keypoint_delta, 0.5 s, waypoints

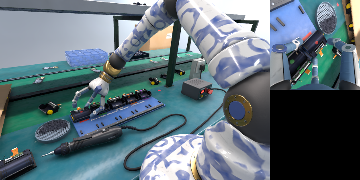R -207 356 528, -54 76 -35, -79 -33 52, 76, tips 0 -46 147, 40 23 147, -40 23 147. Base. Camera 399, 1 44 90, 100 -3 0

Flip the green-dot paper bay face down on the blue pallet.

R479443506592522525543549486t500495500i504503500m495503500 B500500500
